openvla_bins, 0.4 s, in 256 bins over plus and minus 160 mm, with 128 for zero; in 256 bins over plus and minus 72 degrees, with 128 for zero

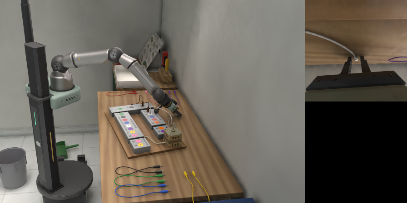R 168 79 2006, 59 54 61, -45 -41 80, 26. Base. Camera 1805, 5 -90 -43

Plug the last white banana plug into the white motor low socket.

128 128 128 128 128 128 0 128 128 128
